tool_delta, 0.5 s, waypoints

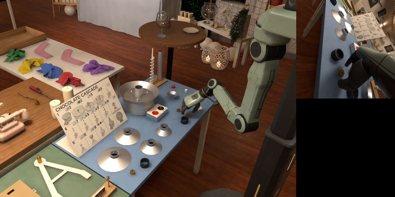R 295 1078 1442, -9 94 33, -96 0 -27, 34, tips 20 19 148, 20 92 150, 8 52 89, -13 48 80. Base. Camera 1113, 2 56 83, 100 -3 0

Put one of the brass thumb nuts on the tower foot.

R503500515500500500489t500507500i500491500m500500500r500500500
